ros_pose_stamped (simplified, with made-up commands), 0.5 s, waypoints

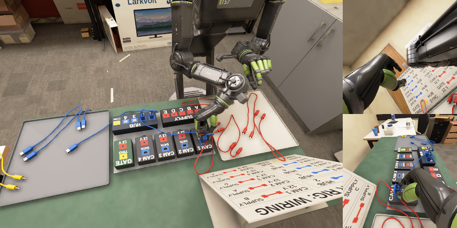R 558 -235 80, 61 -11 -78, -22 -97 -4, 3, tips 13 33 124, 16 58 125, 6 45 63, -10 43 56, -22 42 51. L 452 -31 223, 92 -4 -40, -38 24 -89, 14, tips 15 -27 125, 15 -68 126, 6 -44 74, -10 -40 66, -22 -39 59. Base. Camera 790 -439 625, -54 16 -82, 21 98 5
right_pose: {position: {x: 0.5575, y: -0.2351, z: 0.0800}, orientation: {x: 0.937, y: -0.112, z: 0.329, w: 0.018}}
right_gripper: {position: 0.0029}
right_thumb: {thumb_x: 0.0127, thumb_y: 0.0335, thumb_z: 0.1244}
right_index: {index_x: 0.0159, index_y: 0.0576, index_z: 0.1248}
right_middle: {middle_x: 0.0064, middle_y: 0.0451, middle_z: 0.0629}
right_ring: {ring_x: -0.0101, ring_y: 0.0433, ring_z: 0.0557}
right_little: {little_x: -0.0218, little_y: 0.0419, little_z: 0.0512}
left_pose: {position: {x: 0.4518, y: -0.0308, z: 0.2227}, orientation: {x: -0.505, y: 0.666, z: -0.350, w: 0.422}}
left_gripper: {position: 0.0142}
left_thumb: {thumb_x: 0.0148, thumb_y: -0.0265, thumb_z: 0.1245}
left_index: {index_x: 0.0150, index_y: -0.0679, index_z: 0.1259}
left_middle: {middle_x: 0.0064, middle_y: -0.0435, middle_z: 0.0743}
left_ring: {ring_x: -0.0098, ring_y: -0.0398, ring_z: 0.0659}
left_little: {little_x: -0.0216, little_y: -0.0388, little_z: 0.0594}
base: {forward: 0.0000, left: 0.0000, turn_left: 0.000}

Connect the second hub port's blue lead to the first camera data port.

right_pose: {position: {x: 0.5561, y: -0.2348, z: 0.0723}, orientation: {x: 0.940, y: -0.108, z: 0.322, w: 0.027}}
right_gripper: {position: 0.0000}
right_thumb: {thumb_x: 0.0198, thumb_y: 0.0745, thumb_z: 0.1025}
right_index: {index_x: 0.0239, index_y: 0.0206, index_z: 0.1028}
right_middle: {middle_x: 0.0063, middle_y: 0.0452, middle_z: 0.0629}
right_ring: {ring_x: -0.0102, ring_y: 0.0436, ring_z: 0.0554}
right_little: {little_x: -0.0214, little_y: 0.0419, little_z: 0.0512}
left_pose: {position: {x: 0.4520, y: -0.0308, z: 0.2227}, orientation: {x: -0.505, y: 0.666, z: -0.350, w: 0.423}}
left_gripper: {position: 0.0143}
left_thumb: {thumb_x: 0.0149, thumb_y: -0.0265, thumb_z: 0.1246}
left_index: {index_x: 0.0156, index_y: -0.0674, index_z: 0.1258}
left_middle: {middle_x: 0.0064, middle_y: -0.0439, middle_z: 0.0735}
left_ring: {ring_x: -0.0099, ring_y: -0.0405, ring_z: 0.0655}
left_little: {little_x: -0.0211, little_y: -0.0388, little_z: 0.0587}
